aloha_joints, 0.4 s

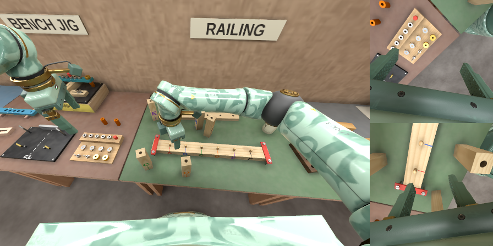R joints 79 7 -86 97 -144 115 117, 388 36 985, 0 0 -100, -92 -40 -1, 60. L joints 78 69 -61 114 140 -133 26, 406 352 1105, -1 0 -100, -92 -40 1, 110. Torso joints 386. Base. Head -1 52. Camera 125 -2 1416, 62 -1 -78, -2 -100 0
[1.368, 1.196, -1.066, 1.984, 2.437, -2.328, 0.461, 1.00, 1.378, 0.126, -1.500, 1.695, -2.508, 2.001, 2.048, 0.54, 0.386, 0.000, 0.000, 0.000, -0.023, 0.899]

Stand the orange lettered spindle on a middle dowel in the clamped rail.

[1.369, 1.195, -1.067, 1.984, 2.437, -2.329, 0.462, 1.00, 1.358, 0.246, -1.447, 2.049, -2.568, 2.166, 2.431, 0.54, 0.386, 0.000, 0.000, 0.000, -0.023, 0.899]
